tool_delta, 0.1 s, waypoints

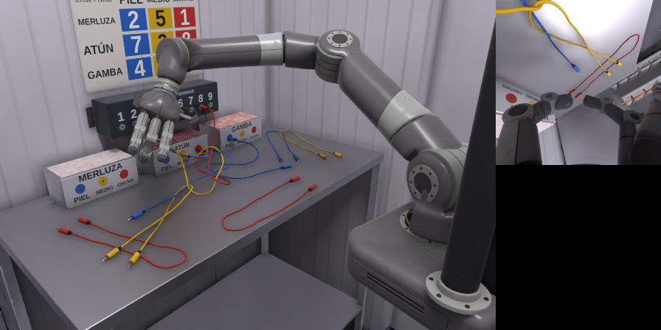R -260 348 871, -29 83 -48, 31 -39 -87, 16, tips 0 -21 158, 30 125 157, 0 18 160, -30 122 159. Base. Camera 475, -1 39 92, 100 2 0

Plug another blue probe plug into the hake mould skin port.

R498510526505507472499t500500501i500500500m500500500r500503497 B500500500
